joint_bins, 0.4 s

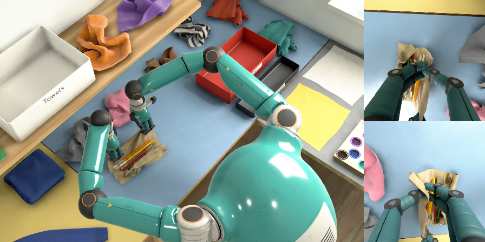R joints 130 38 -102 74 -66 74 59, 567 -25 76, -5 1 -100, -100 2 5, 0, tips 0 -5 143, 12 6 144, -12 6 145. L joints 101 51 -60 85 -95 98 55, 572 140 77, -3 0 -100, 100 -1 -4, 0, tips 0 4 143, 12 -3 144, -12 -6 145. Torso joints 364. Base. Camera -264 627 1614, 39 -41 -82, -76 -65 -4

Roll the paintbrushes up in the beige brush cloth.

127 127 128 125 128 128 127 0 128 128 128 128 128 128 128 128 128 128 127 127 125 127 127 127 0 128 128 128 128 128 128 128 128 128 128 128 128 128
